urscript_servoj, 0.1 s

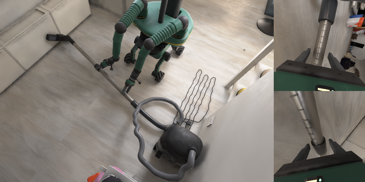R joints -4 90 -3 81 70 -38 41, 546 -348 107, 36 -60 -72, 83 -15 54, 78. L joints -22 98 2 71 26 -42 -103, 623 33 90, 77 -2 -63, 63 -11 77, 72. Torso joints 135. Base. Camera 1175 502 1514, -40 -24 -88, -58 82 4
servoj([-0.0643, 1.5790, -0.0576, 1.4161, 1.2254, -0.6640, 0.7242]) # right
rq_move(75) # right
servoj([-0.3897, 1.7124, 0.0297, 1.2455, 0.4492, -0.7284, -1.7999]) # left
rq_move(87) # left
set_torso([0.135])
set_base([0.000, 0.000, 0.0000])

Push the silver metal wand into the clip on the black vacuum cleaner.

servoj([-0.0282, 1.6638, -0.0715, 1.2886, 1.2322, -0.6306, 0.6750]) # right
rq_move(79) # right
servoj([-0.3912, 1.8203, 0.0073, 1.0270, 0.5039, -0.6152, -1.8593]) # left
rq_move(93) # left
set_base([0.000, 0.000, -0.0004])
